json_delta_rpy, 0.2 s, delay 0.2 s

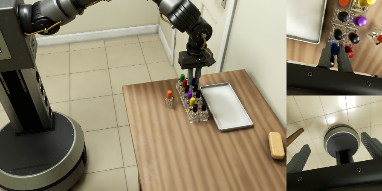R 502 1 184, 0 0 -100, 0 -100 0, 110. L 359 774 66, 9 0 -100, 1 -100 0, 15. Camera 1128 455 789, -70 12 -70, 18 98 -2

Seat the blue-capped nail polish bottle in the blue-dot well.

{"left": {"position": {"x": -0.1, "y": 0.0, "z": -1.6}, "grip": 0.00}}
